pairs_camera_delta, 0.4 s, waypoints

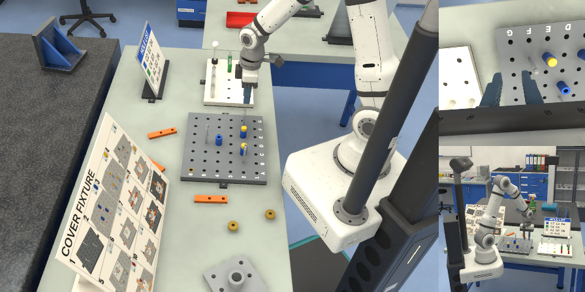R 90 -163 1370, -5 72 70, -3 70 -72, 29. Base. Camera 1816, 4 -71 -70

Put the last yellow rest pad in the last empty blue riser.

position x=+6 y=-84 z=+120 rotation rx=+0.4 ry=+0.1 rz=-0.1 | base forward=+0 left=+0 turn_left=+0.0
